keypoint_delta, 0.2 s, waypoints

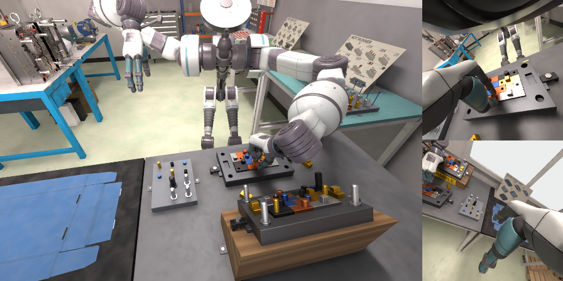R -270 288 720, 0 100 0, 0 0 -100, 119, tips 21 -14 152, 30 130 154, 6 130 155. L 166 511 483, -3 100 8, 45 9 -89, 0, tips 20 -42 153, 25 -72 155, 8 -49 85. Base. Camera 573, -1 64 77, 100 1 0

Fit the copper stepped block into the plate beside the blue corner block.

R500500500 L500500500502500496498499504t500502500i500499500m500499499 B500500500
